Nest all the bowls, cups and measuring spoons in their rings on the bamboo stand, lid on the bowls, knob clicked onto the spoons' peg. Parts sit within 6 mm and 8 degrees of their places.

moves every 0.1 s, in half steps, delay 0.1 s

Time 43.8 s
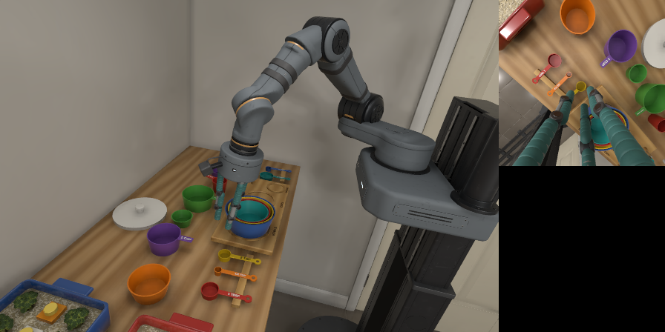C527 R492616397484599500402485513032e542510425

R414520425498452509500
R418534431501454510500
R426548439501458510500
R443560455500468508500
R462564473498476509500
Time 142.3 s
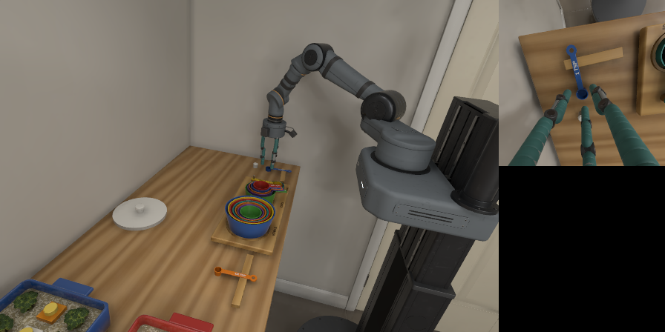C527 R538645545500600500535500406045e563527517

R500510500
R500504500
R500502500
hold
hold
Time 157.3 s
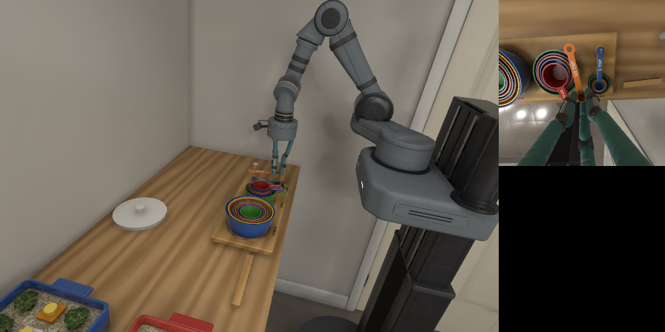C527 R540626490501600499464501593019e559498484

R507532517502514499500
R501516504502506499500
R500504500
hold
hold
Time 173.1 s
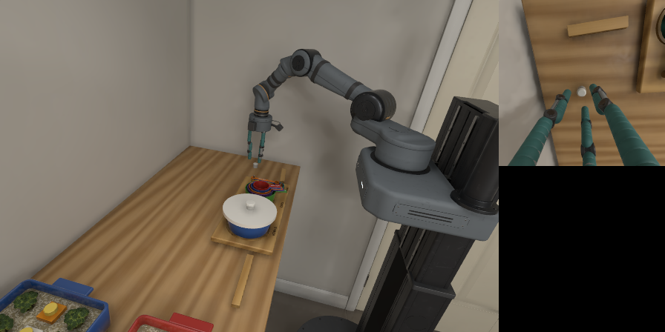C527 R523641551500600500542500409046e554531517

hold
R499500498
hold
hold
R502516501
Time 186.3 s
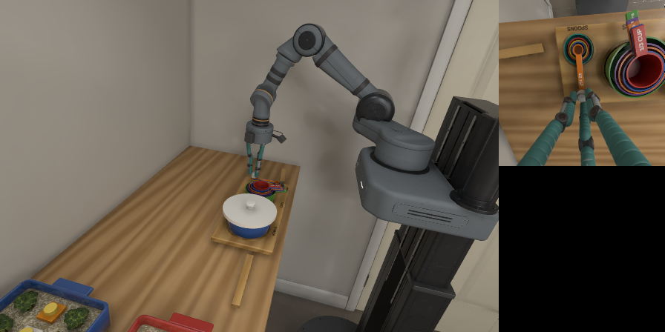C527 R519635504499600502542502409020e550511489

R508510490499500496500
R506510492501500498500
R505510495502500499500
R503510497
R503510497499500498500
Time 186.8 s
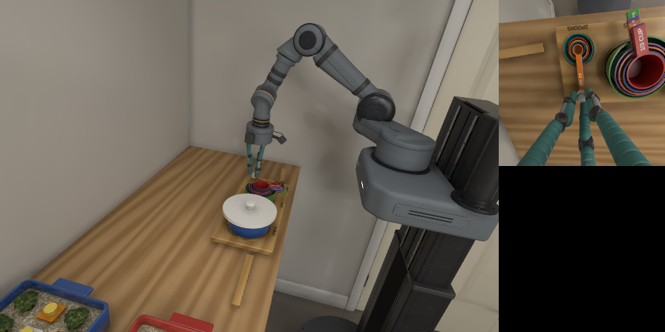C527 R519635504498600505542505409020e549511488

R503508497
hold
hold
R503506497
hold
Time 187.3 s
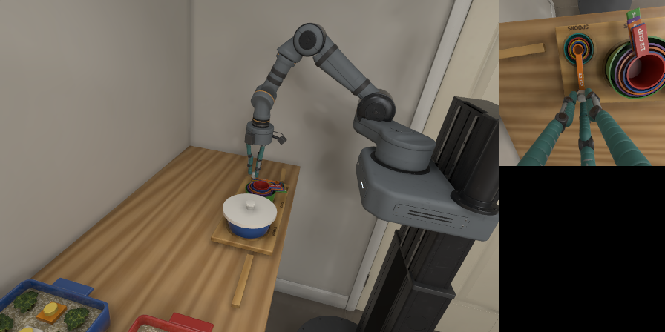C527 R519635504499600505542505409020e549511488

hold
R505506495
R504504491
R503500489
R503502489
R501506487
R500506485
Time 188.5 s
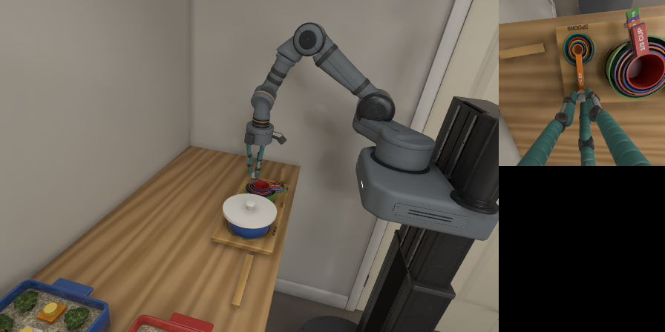C527 R519635503499600506542506409020e549511488

R502506499
R501506502
R501506502
R501506504
hold
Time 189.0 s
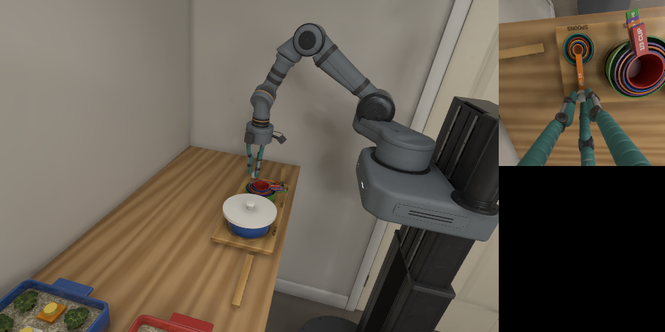C527 R519635504499600504542504409020e549511489

R501506502
hold
R498508501
R497506503
hold
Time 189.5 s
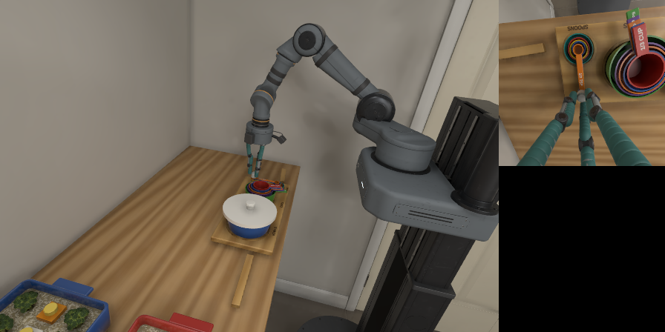C527 R519635504499600504542504409020e549511489

R498506501
R500508500
R500506500
hold
hold
R496506501
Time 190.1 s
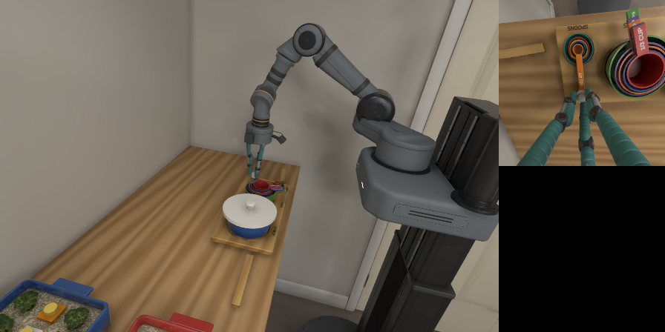C527 R519635504499600504542504409020e549511489

R495506503
R493506504
R491506504
R489506507
R488506509
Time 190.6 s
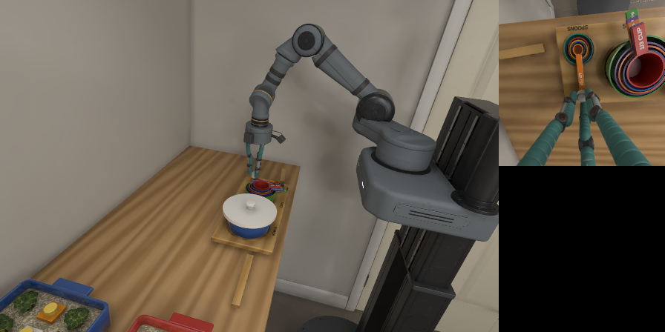C527 R519635504500600504542503409020e548512489

R487506512
R485506514
R485504514
R487504512
R490506509
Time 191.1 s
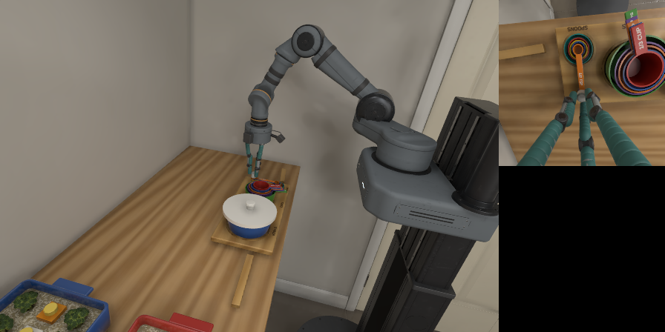C527 R519635504501600503541502409020e548512489

R493506506
R497506503
R498506501
R499506498
R501506498
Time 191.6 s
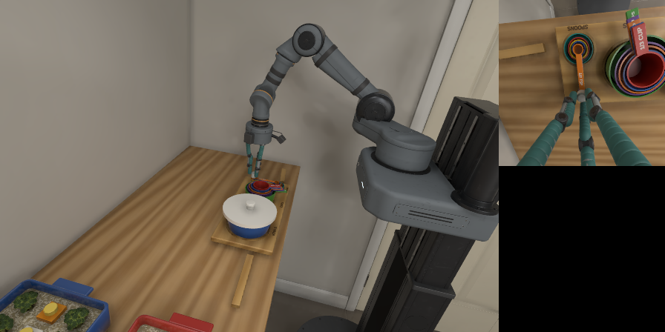C527 R519635504499600504542504409020e549511488

hold
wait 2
R502506499
R502506501
R503506503
hold
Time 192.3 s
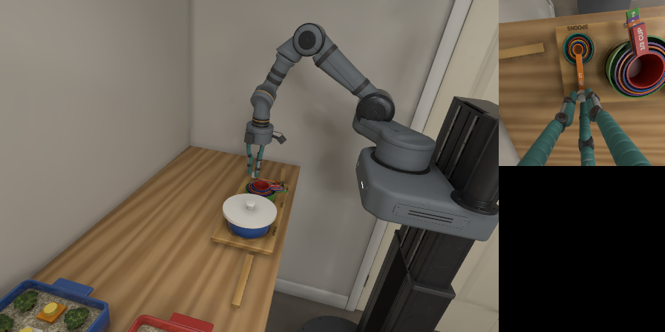C527 R519635504499600505542505409020e549511489

R503506505
R506506507
hold
R508506508
R511506511
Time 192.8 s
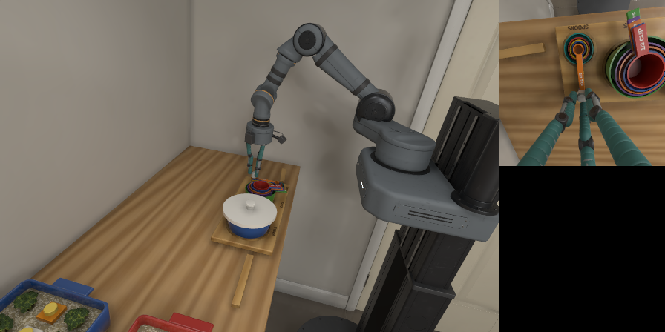C527 R519635504498600504542504409020e549511489

hold
R513508511
R510508508
R507508504
R506508500
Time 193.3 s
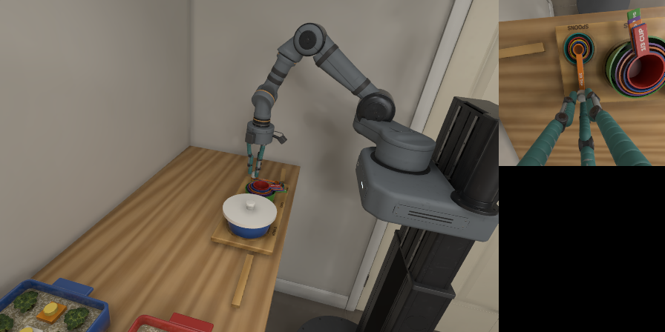C527 R519635504498600504542505409020e550511489

R504508499
R503508497
R501506496
hold
R499508496
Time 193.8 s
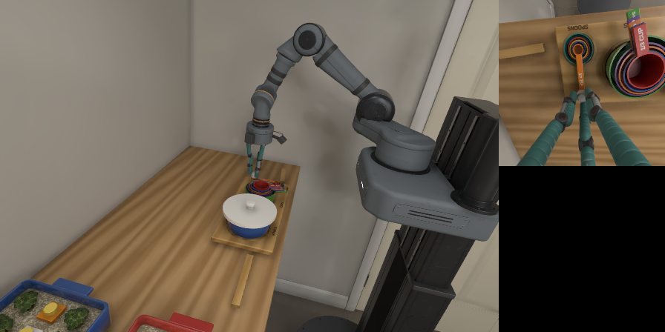C527 R519635504499600505542505409020e549511488

hold
R501506498
R503506497
R505508497
hold
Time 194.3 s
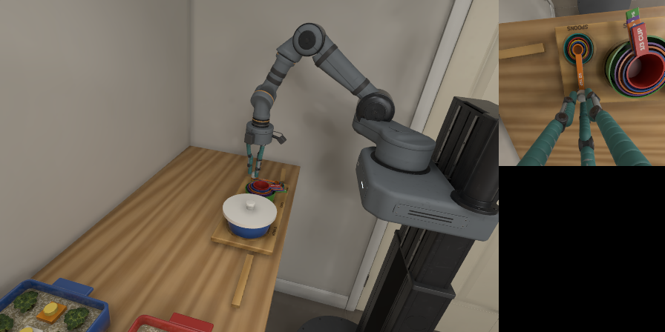C527 R519635504499600505542505409020e549511488

R509506496
R511506493
hold
R514508492
R516508490
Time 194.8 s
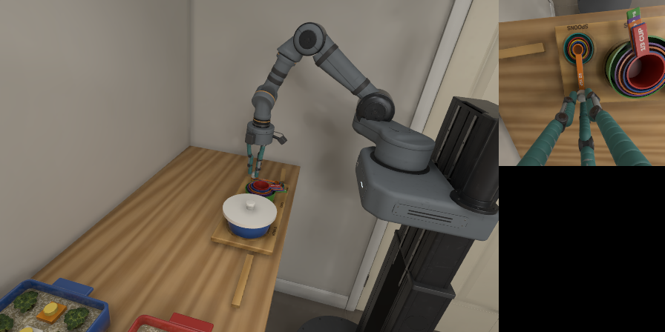C527 R519635504498600505542506409020e550510488

R517508487
hold
R514508490
R513508493
R509508496
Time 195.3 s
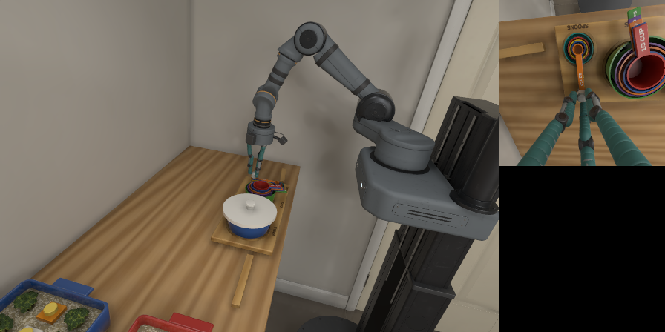C527 R519635503497600506542506409020e550510488

R505508497
R504508499
R502508499
R500508500
hold
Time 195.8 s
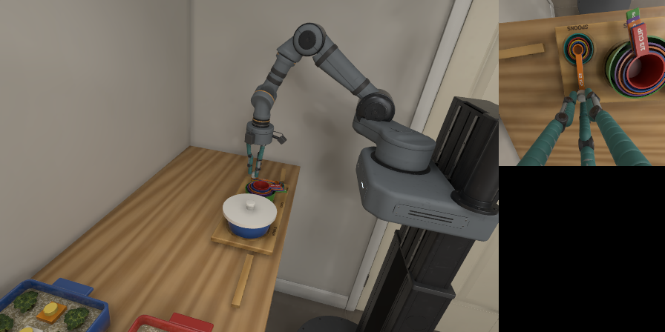C527 R519635504499600505542505409020e549511488

hold
R500514500
R500520500
R502524501
R502530501
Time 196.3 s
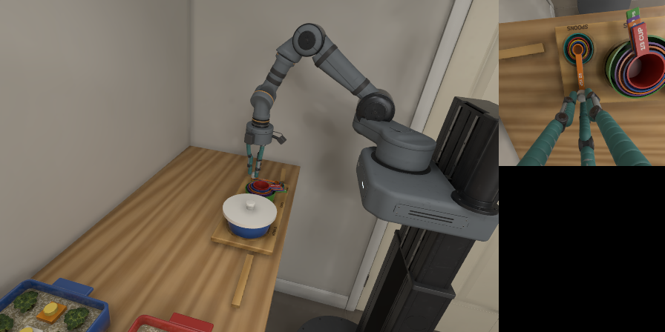C527 R519635504499600505542505409020e548511489

R502534501
R502536501
hold
hold
hold
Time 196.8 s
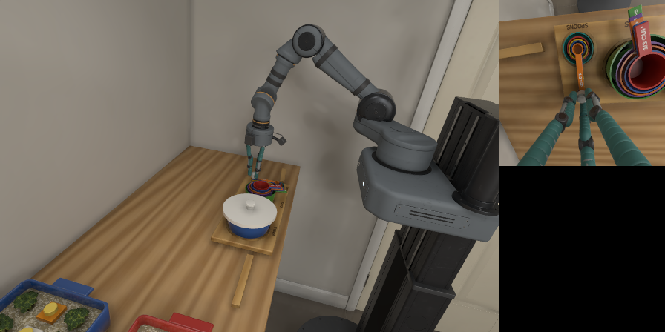C527 R519636504498600505542505409020e548512489

R502520499
R502512499
R502508499
R502504499
hold
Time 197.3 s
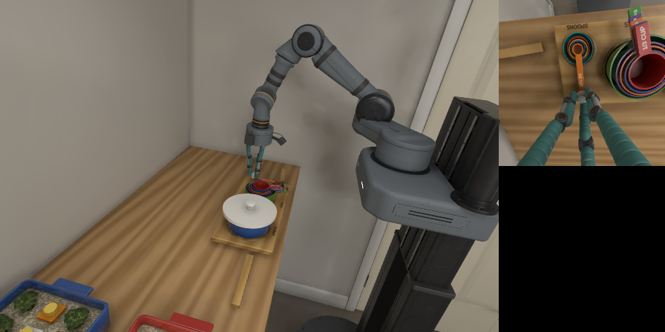C527 R519636504499600504542504409020e548512489

hold
hold
R502506499501500498516
hold
hold
hold
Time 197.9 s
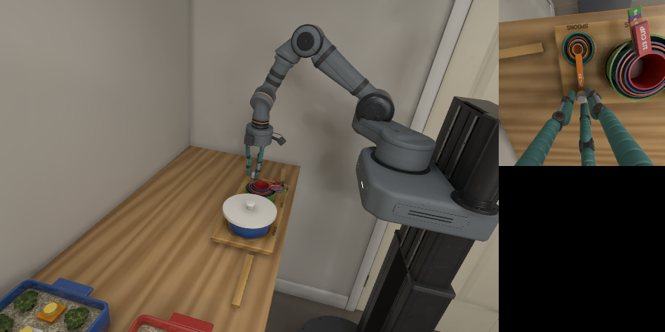C527 R519636504499600505542505409035e548512489

R502504499
R500502500
hold
hold
R500484500
R502464499
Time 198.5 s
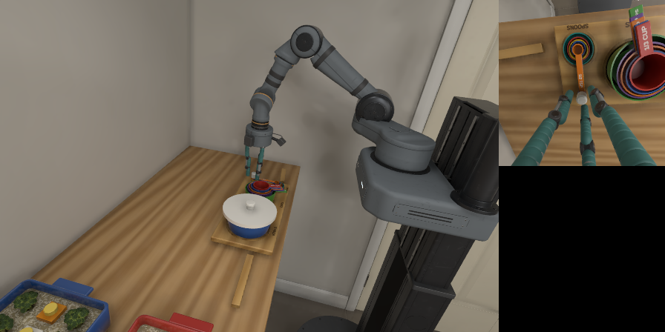C527 R519636504500600505542505409036e548511488

R510446499
R523436502498500501540
R548434508498500501540
R569438511500500500540
R582444513500500500540
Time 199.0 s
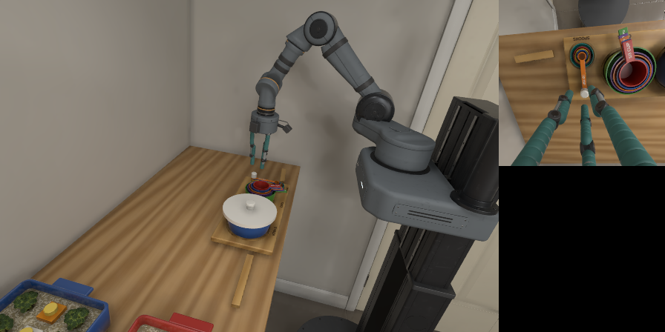C527 R527621505499600505542505409043e563498487

R587452514499500498540
R582464513499500498540
R571472510499500498540
R552480507499500498540
R533488506499500498540
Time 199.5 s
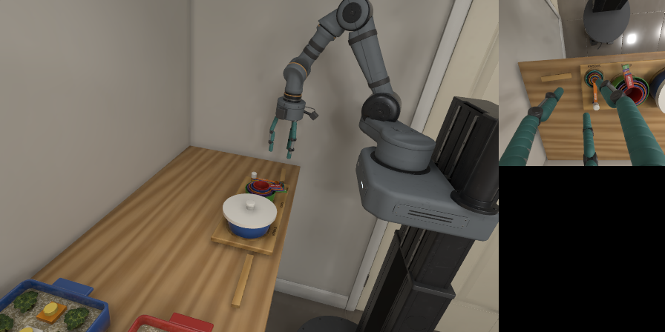C527 R548609508498600505542505409086e582489485

R516496504499500498537
hold
hold
hold
hold
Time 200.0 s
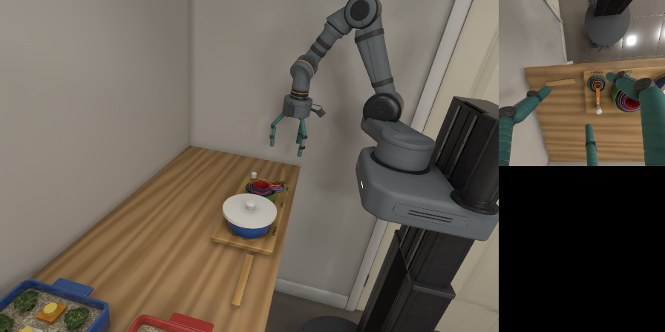C527 R551608509499600505542505409128e583489485

hold
hold
hold
hold
hold
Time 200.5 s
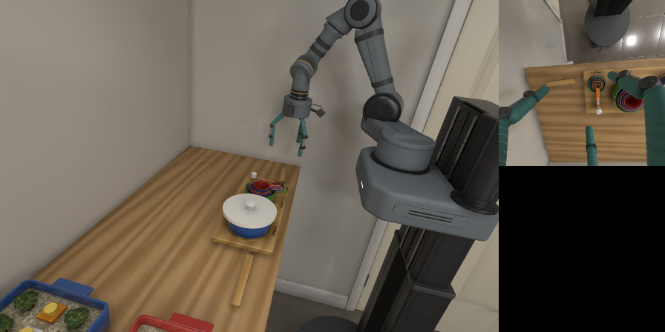C527 R551608509499600505542505409128e583489485

hold
hold
hold
hold
hold
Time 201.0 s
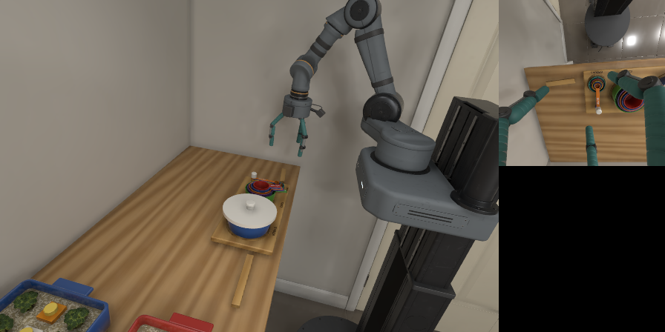C527 R551608509499600505542505409128e583489485

done
